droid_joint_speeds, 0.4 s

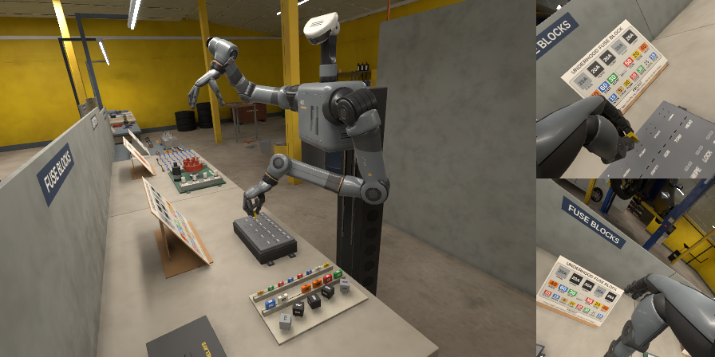R joints 71 71 -27 109 -104 101 -133, 504 -161 547, 0 0 -100, 100 0 0, 96, tips 17 -13 122, 29 106 123, 6 107 125, -18 107 121. L joints -17 11 -47 125 -29 -73 38, 392 50 137, 5 0 -100, -100 7 -5, 2, tips 16 -37 122, 24 -55 124, 6 -56 124, -14 -43 57. Torso joints 801. Base. Camera 586 1027 626, -24 -91 -33, -96 28 -6

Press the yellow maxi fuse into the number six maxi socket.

[0.01, -0.01, -0.01, 0.01, 0.00, 0.01, 0.01, 0.00, 0.000, 0.000, 0.000, 0.000, 0.000, 0.000, 0.000, 0.000, 0.000, 0.000, 0.000, 0.000, 0.42, -0.08, -0.54, -0.52, -0.35, -0.47, 1.15, 1.00, 0.000, 0.000, 0.000, 0.000, 0.000, 0.000, 0.000, 0.000, 0.000, 0.000, 0.000, 0.000, 0.001, 0.000, 0.000, 0.000]
